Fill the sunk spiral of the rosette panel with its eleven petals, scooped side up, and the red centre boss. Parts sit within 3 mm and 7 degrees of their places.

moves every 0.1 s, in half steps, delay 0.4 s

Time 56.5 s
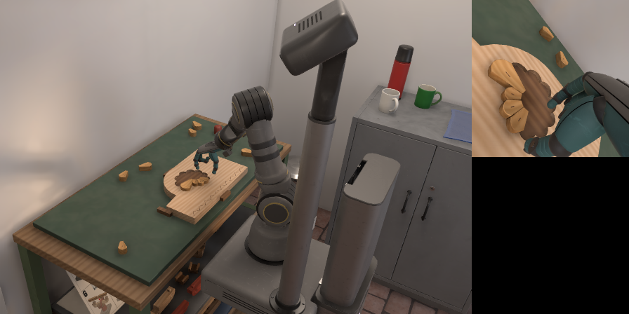C532 R497714578500600500408500540041t512503605i512576606m506537562e520624505

R539504649502526499500e489576604
R539506649503526501500e502580603
R538510647503526501500e516584602
R534512638503524501500e528584595
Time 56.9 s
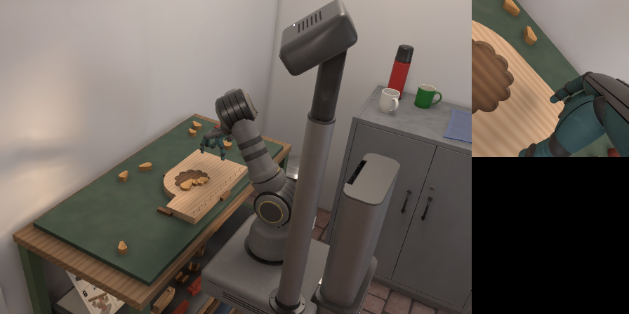C532 R502712597500600499414501550048t513498604i512580605m505537562e512634519

R531512623503522501500e535580584
R523510595503516501500
R516506567503512501500
R509504539
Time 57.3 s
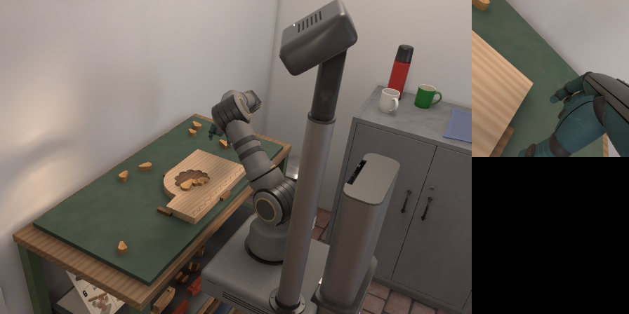C532 R508713620501600499421501561048t513498604i512580605m505537562e514647535

hold
R501500509
hold
hold
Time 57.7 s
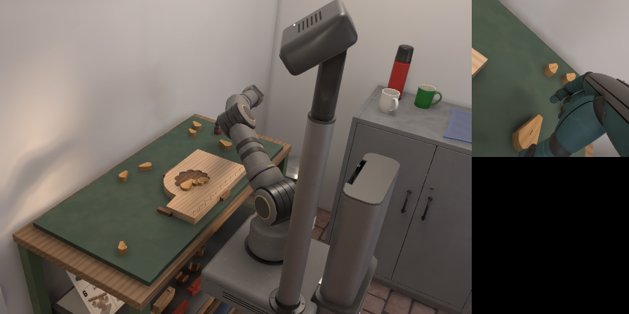C532 R512715634500600499427501568048t513498604i512580605m505537563e518656543

hold
R500512500
R500524500
R500536500
